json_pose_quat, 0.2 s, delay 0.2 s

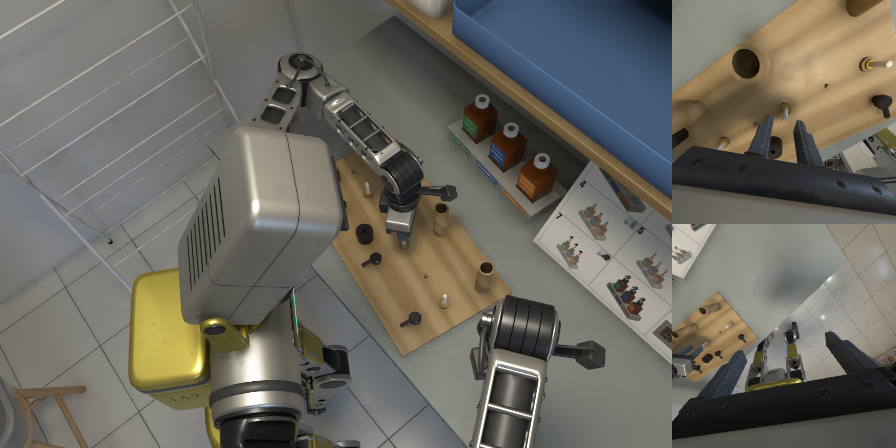R 379 -138 1209, 0 0 -100, 0 -100 0, 110. L 310 252 931, 0 0 -100, -37 -93 0, 29. Base. Camera 242 -325 2049, -6 48 -88, 98 -12 -13
{"right": {"position": [0.379, -0.138, 1.209], "rotation": [0.001, -1.000, 0.000, 0.000], "gripper": 0.110}, "left": {"position": [0.310, 0.252, 0.931], "rotation": [0.002, -0.982, 0.189, 0.000], "gripper": 0.029}, "base": [0.000, 0.000, 0.000]}

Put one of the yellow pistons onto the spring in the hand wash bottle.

{"left": {"position": [0.306, 0.250, 0.916], "rotation": [0.002, -0.980, 0.199, 0.000]}}
